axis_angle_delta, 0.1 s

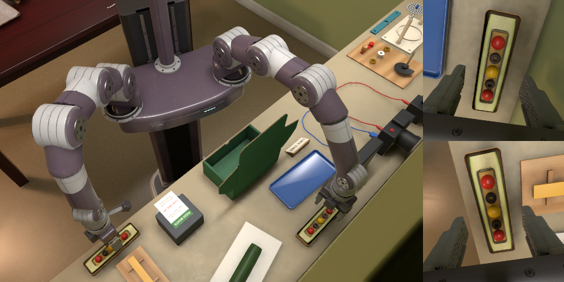R 369 -355 930, 0 0 -100, 92 40 0, 70. L 545 329 934, 0 0 -100, 93 36 0, 71. Base. Camera 815 -177 1985, -52 20 -83, 37 93 -1

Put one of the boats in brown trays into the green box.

right position: 0.3 -1.3 -3.5; rotation: -0.25 -0.11 0.96 0.3; gripper: 6.9
left position: 0.6 -1.4 -3.6; rotation: -0.04 -0.99 -0.11 0.2
base: 0.0 0.0 0.0
